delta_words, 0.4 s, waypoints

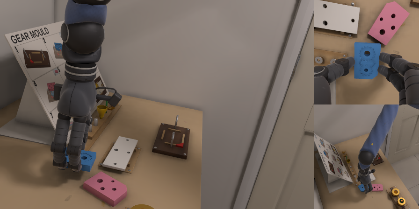R -124 369 555, -1 100 0, -5 0 -100, 49, tips 0 -36 176, 15 35 178, -15 35 178. Base. Camera 1243, 6 38 92, 99 -16 0

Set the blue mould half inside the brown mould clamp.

R right 46 up 27 away 82 ccw 23 close 14t500513497i500491498m500491498 B500500500
